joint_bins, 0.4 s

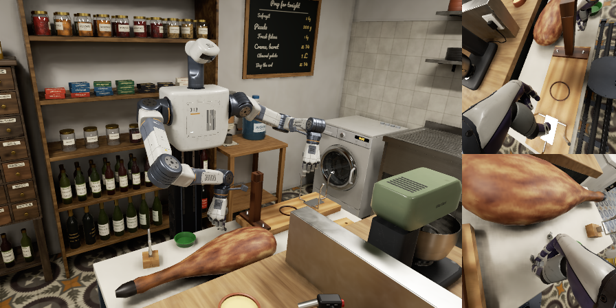R joints 67 9 -118 109 -132 89 -22, 327 2 43, -20 21 -96, 67 -68 -29, 0, tips 15 37 124, 16 56 125, 6 44 66, -10 40 58, -21 39 53. L joints -28 63 33 119 82 -90 -23, 334 437 236, -31 15 -94, -73 60 33, 35, tips 15 -13 124, 15 -81 126, 6 -44 75, -9 -40 66, -21 -39 59. Torso joints 818. Base. Camera 1429 -593 841, -82 46 -34, 49 87 3

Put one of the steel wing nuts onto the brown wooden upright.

153 133 130 155 118 124 108 0 128 128 128 128 128 128 128 128 127 128 129 127 128 128 128 167 159 77 110 184 131 168 93 128 128 128 128 128 128 128 128 127 128 128 128 128 128 128 128 128 128 128
